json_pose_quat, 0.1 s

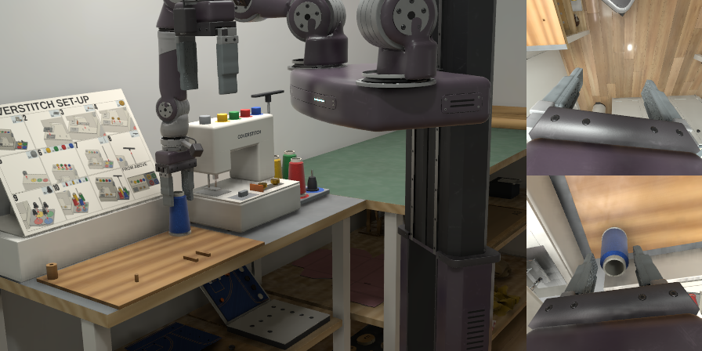R 345 -424 98, 0 0 -100, 80 60 0, 58. L 374 181 432, 0 0 -100, -40 92 0, 94. Base. Camera 582 1254 537, -26 -94 -23, -96 27 -3
{"right": {"position": [0.345, -0.424, 0.098], "rotation": [0.000, -0.449, -0.894, 0.001], "gripper": 0.058}, "left": {"position": [0.374, 0.181, 0.432], "rotation": [0.001, 0.203, -0.979, -0.001], "gripper": 0.094}, "base": [0.000, 0.000, 0.000]}

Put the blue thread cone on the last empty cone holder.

{"right": {"position": [0.344, -0.424, 0.098], "rotation": [-0.003, -0.449, -0.894, -0.002], "gripper": 0.036}}
